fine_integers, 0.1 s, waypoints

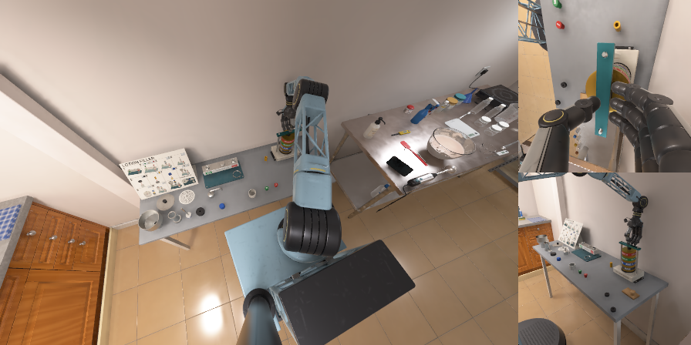R 792 -400 281, -26 3 -97, 96 -6 -26, 15, tips 0 -19 175, 30 20 178, 0 19 178, -30 20 178. Camera 4 176 1201, 48 -20 -85, -39 -92 0
79166,-39964,28137,-21425,-20008,2568,1523,0,-1929,17476,3034,1980,17805,0,1924,17803,-3034,1953,17812

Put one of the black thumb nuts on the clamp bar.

77997,-40048,30151,-21364,-19963,2609,3639,0,-3252,17576,3034,3043,17806,0,3044,17803,-3034,3022,17813
